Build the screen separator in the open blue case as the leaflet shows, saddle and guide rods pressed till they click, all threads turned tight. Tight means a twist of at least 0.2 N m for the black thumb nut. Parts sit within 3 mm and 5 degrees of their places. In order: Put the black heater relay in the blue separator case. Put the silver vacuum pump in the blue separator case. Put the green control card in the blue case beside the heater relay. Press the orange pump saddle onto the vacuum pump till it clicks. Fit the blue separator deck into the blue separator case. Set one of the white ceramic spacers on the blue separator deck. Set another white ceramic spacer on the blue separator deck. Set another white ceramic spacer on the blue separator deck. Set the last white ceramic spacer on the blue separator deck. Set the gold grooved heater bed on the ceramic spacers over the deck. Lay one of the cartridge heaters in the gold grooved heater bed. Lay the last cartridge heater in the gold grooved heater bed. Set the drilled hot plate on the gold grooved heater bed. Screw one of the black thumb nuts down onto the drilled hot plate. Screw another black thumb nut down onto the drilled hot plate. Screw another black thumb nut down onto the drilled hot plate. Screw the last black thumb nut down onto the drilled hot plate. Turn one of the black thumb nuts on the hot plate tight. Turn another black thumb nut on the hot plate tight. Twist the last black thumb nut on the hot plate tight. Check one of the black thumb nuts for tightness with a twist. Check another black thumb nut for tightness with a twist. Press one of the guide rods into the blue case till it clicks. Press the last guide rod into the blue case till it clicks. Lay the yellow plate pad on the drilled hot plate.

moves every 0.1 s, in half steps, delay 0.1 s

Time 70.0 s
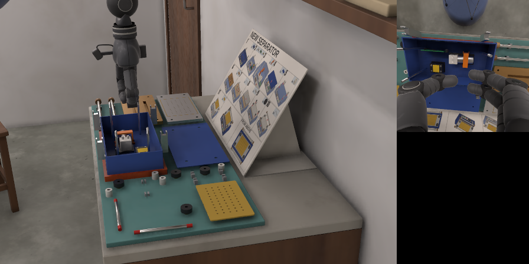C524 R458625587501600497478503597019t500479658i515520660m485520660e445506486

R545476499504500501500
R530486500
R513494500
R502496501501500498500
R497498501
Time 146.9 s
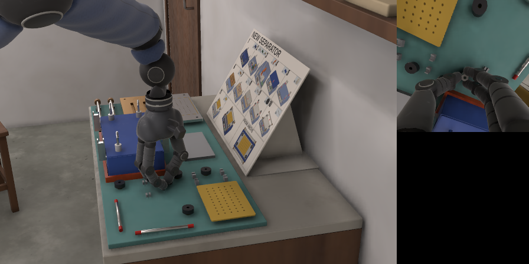C524 R480652531501600500418501442001t500487677i515510678m485510678e446525436

R497464503498498499500
R492442518498488499500
R484428535497476501500e485454531
R481416550497464503500e482442547
R477412560497456503500e482440557
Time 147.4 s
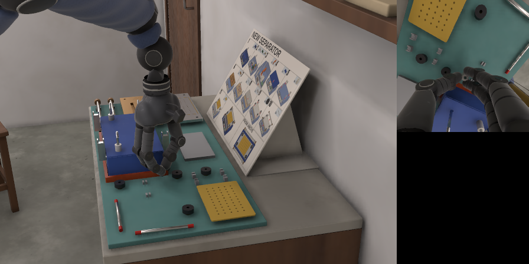C524 R479642534500600499423500436000t500487677i515510678m485510678e443518439

R476420564497454503500
R477434562497456503500
R480452552497462503500
R484468541497470503500
R488484528499480502500
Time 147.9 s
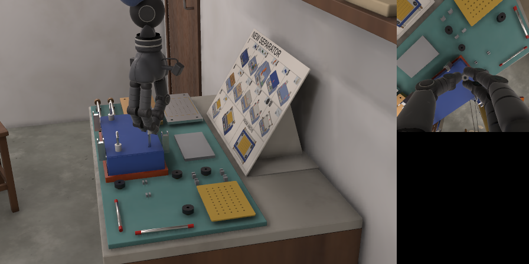C524 R473624549499600496453496412000t500487677i515510678m485510678e439504454

R492496516500490500500
R496500505500496500500
hold
hold
hold
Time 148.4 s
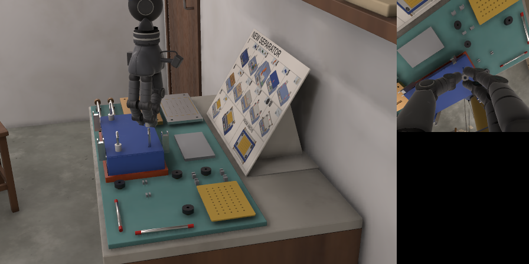C524 R472623553498600495463495407000t500487677i515510678m485510678e439503458

R497498503501500498500
R496500505501500496500
R495502502501500496500
R496504501
R497506501
R499506502
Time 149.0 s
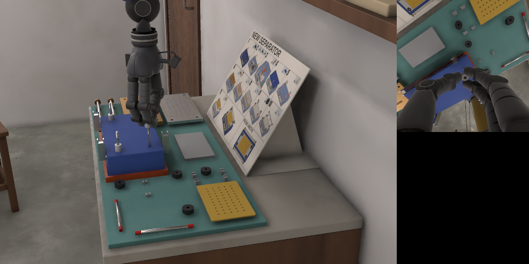C524 R472623553500600496463496407000t500487677i515510678m485510678e439503457

R497508501
R497508501
R497508501
R497508501
R497510501
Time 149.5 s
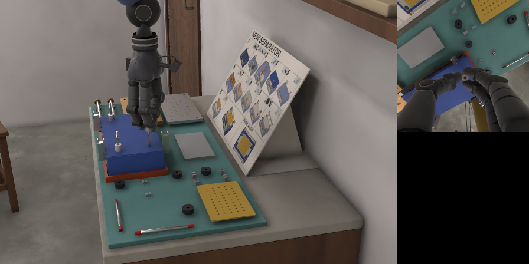C524 R472626553500600496463496407000t500487677i515510678m485510678e441505457

R497510501e503504503
R497508503
R497506503
R497508501
R497510501
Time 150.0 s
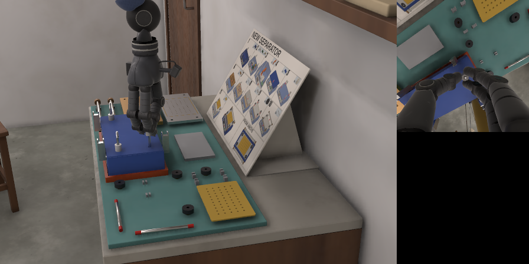C524 R472629553500600496462496407000t500487677i515510678m485510678e441505458

R497510501
R497508501
R497506501
R497508501
R497508501
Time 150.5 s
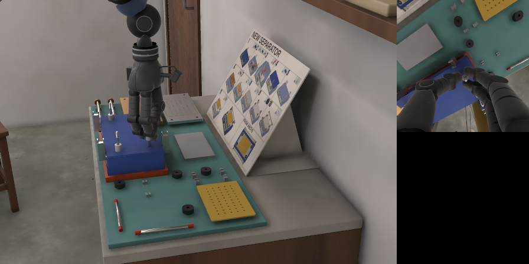C524 R472632553500600496463496407000t500487677i515510678m485510678e442507458

R497508501
R497508501
R497510501
R497510501
R497508501
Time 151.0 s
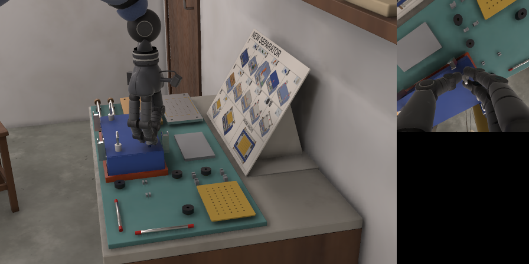C524 R472635553500600496463496407000t500487677i515510678m485510678e444509458

R497506503
hold
hold
R497498501
hold
hold
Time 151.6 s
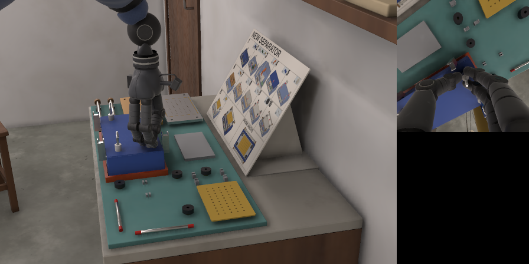C524 R472636553500600496463496407000t500487676i515510678m485510678e445510458

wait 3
Rt500505498i500496498m500497499
Rt500501499i500500499m500501499
Rt500496500i500505500m500506500
Rt500493500i500507500m500508500
Rt500493501i500507500m500508501
Rt500494501i500506500m500506501
Rt500495500i500502500m500502500
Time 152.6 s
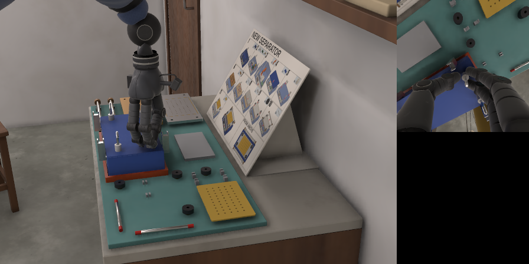C524 R472636553500600496463496407012t500483676i515516678m485517678e445510458

Rt500496500
Ri500499500m500499500
hold
hold
R497478501t500500501
R497458501
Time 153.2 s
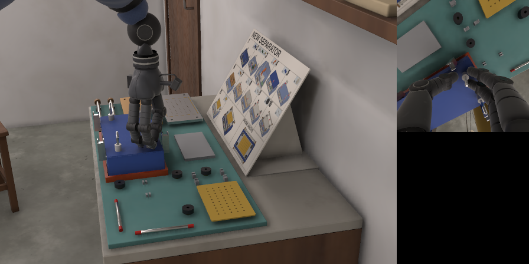C524 R472636553500600496463496407017t500478676i515518678m485518678e445510458

R497440501t500502500
R499436502t500497500i500505500m500505500
R500446506t500488500i500513500m500513500
R500464513498504499500t500480500i500521500m500521500
R503478535499510497500t500475500i500526500m500526500e500490530
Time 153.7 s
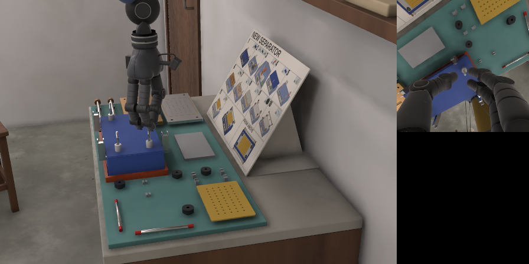C524 R472623553500600496463496407024t500475677i515522678m485522678e440504457

R504486561501516498500t500479500i500522500m500522500e510496552
R507490589501524498500e518504576
R511494610501532496500e525510593
R511496620502534494500i500503500e524516601
R511498622504534495500e522518603
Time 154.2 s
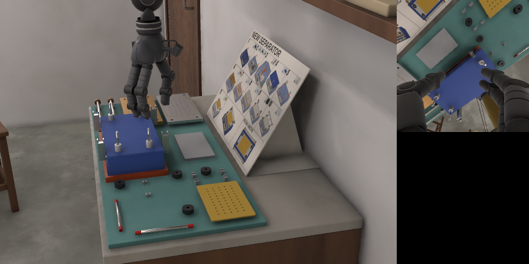C524 R474620571501600496447497416078t500449677i515550678m485550678e442503473

R511500620504534495500
R512502618504534495500
R512512618504534495500
R512520618503534497500
R511528614503532497500e509542603
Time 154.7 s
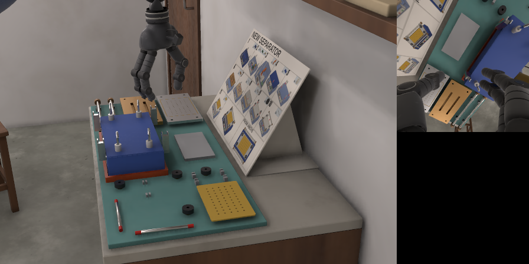C524 R478621602504600497423501436080t500448677i515551678m485550678e447508501

R510534607504530495500e507544597
R510542601504530495500e507550591
R508548598506528496500e507556591
R509552596506526496500
R509552592504526495500
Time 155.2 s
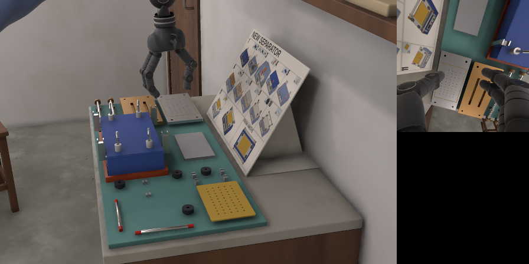C524 R481631630505600498408504460080t500448677i515551678m485550678e448520528

R507546578503522497500
R506538563503518497500
R504530537503512497500
R499526516
R499514502
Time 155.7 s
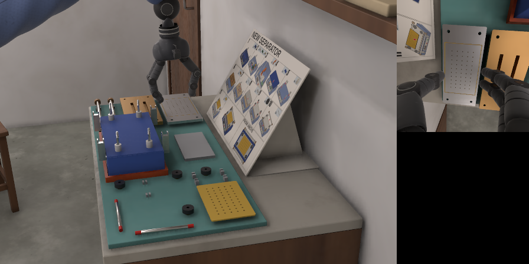C524 R483643649507600499403506478080t500448677i515551678m485550678e447532546

hold
hold
hold
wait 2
R499498497
hold
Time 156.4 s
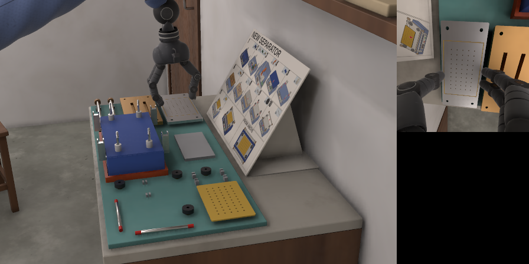C524 R483645650507600500403507478080t500448677i515551678m485550678e448534546

hold
hold
R499504497
R499512496
R499514496
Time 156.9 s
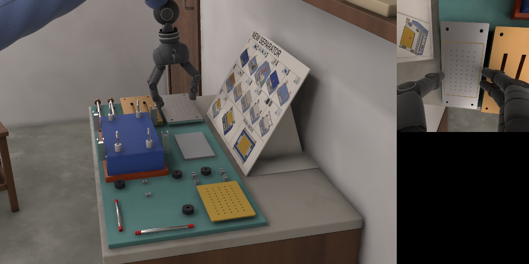C524 R484646649507600500403507478080t500448677i515551678m485550678e448534546

R499510497
R504504501
R511500504
R516500503
R516500503
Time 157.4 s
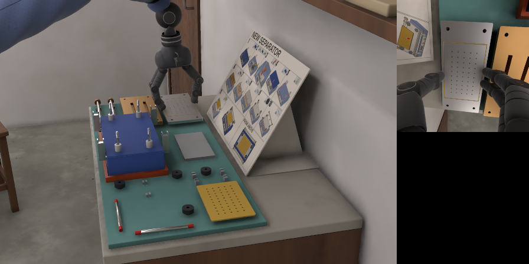C524 R485648649507600500403507478082t500448677i515552678m485552678e449536546

R516500503
R516500503501500498500i500497500
Ri500496499m500496499
R502498501i500495499m500495499
R498492499
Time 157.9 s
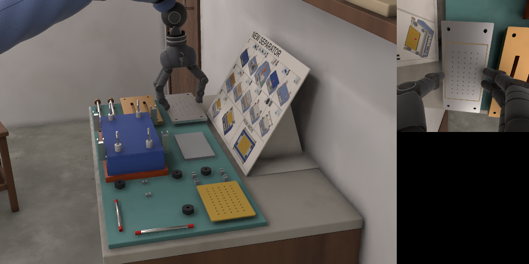C524 R489648650506600500403506478082t500448677i515553678m485553678e449537547

R496486501i500496500m500496500
R494486500
Ri500500501m500500501
R498498499i500502500m500502500
Ri500502500m500502500
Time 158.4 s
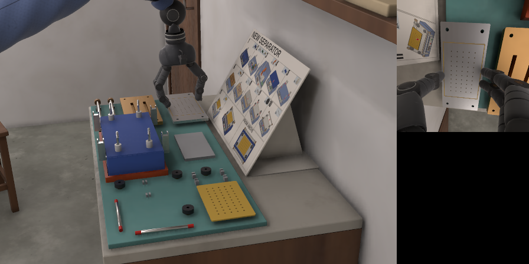C524 R488647650507600500403507478079t500448677i515549678m485549678e448536547

hold
hold
R492492497
R484488497t500496499i500504500m500504500
R464490494499500502500t500487499i500513500m500513500
R444496489501500504500t500483499i500517500m500517500e505492487
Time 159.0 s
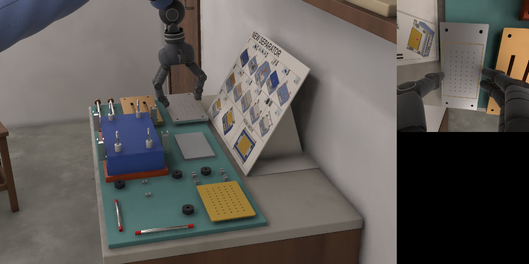C524 R487646650507600500403507478081t500447677i515551678m485551678e448535546

R422500486500500506500t500486500m500514500
R410500484498500506500
R408500485498500506500
R416500486498500506500
R431502487500500506500
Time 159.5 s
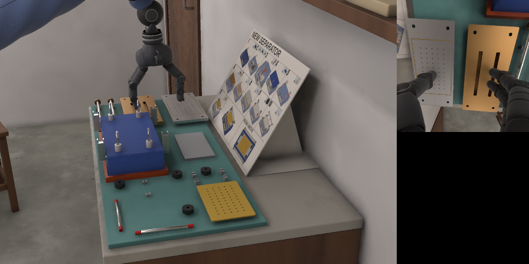C524 R468646646504600500402504478115t500430677i515568678m485568678e450532540

R448504491
R470508494499500504500
R484514497
R494512500
hold
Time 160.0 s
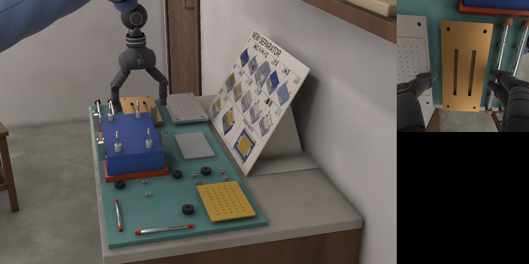C524 R456648644501600499402501478115t500430677i515568678m485568678e451534538

hold
hold
R499504502
R499514502
R497518501e501506504
R498514499e501506504
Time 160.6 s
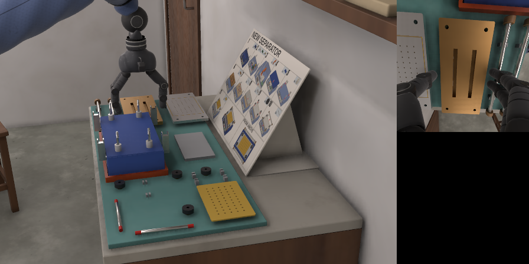C524 R456650644500600499402500478115t500430677i515568678m485568678e452535539

R497506501
hold
hold
Rt500507500i500494500m500495500
hold
R498498499m500495500
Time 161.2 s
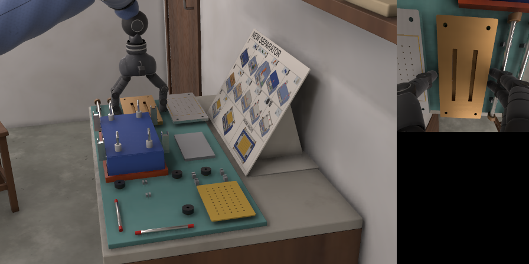C524 R456653644500600499402500478114t500431677i515567678m485568678e452535539

Rt500502500i500494500m500495500
Rt500496500i500499500m500495500
Rt500497500m500499500
Rt500508501i500493501m500493501
Rt500519500i500484500m500485500
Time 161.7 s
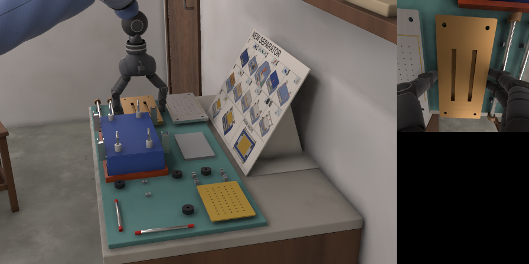C524 R456653644500600499402500478106t500434677i515563678m485562678e452535539

Rt500526499i500479500m500479500
hold
Rt500527498i500477499m500477499
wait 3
R498480499
R499462497
R499436485e488456481
